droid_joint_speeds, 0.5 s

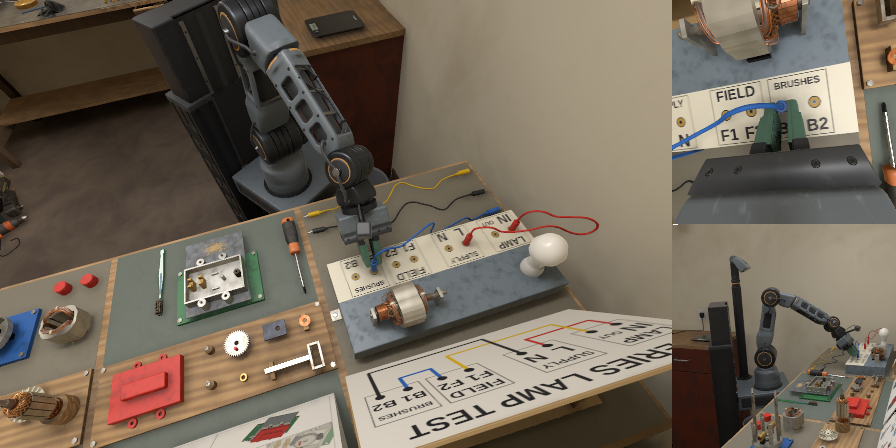R joints 13 2 121 -31 23 46, 500 -144 84, 53 -33 -78, -55 -83 -2, 12. Torso joints 311. Base. Camera 677 -396 643, -42 40 -82, 76 65 -8

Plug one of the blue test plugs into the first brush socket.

[0.00, 0.02, 0.02, -0.05, -0.04, 0.06, 1.00, 0.000, 0.000, 0.000, 0.000]
